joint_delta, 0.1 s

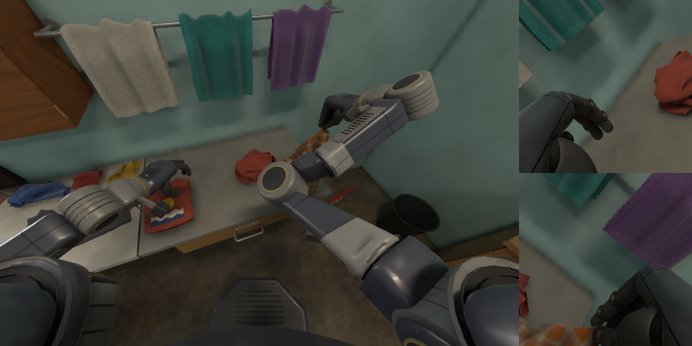R joints -30 74 61 100 -22 -105 -64, 569 -205 1068, 25 11 -96, 87 41 27, 0, tips 14 41 124, 22 52 126, 4 45 124, -13 47 122, -27 49 109. L joints 98 77 -102 134 43 -40 35, 417 245 962, 33 -9 -94, -91 24 -34, 52, tips 15 -13 124, 23 -80 125, 6 -80 126, -10 -40 66, -22 -39 60. Torso joints 553. Base. Head 0 52. Camera 108 2 1407, 62 0 -79, 0 -100 0

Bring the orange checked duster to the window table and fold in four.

R496520490521505483506500t506536480i496475488m501492495r500500500l500500500 L500499499500499500500501t500500500i500500500m500500500r500500500l501500500
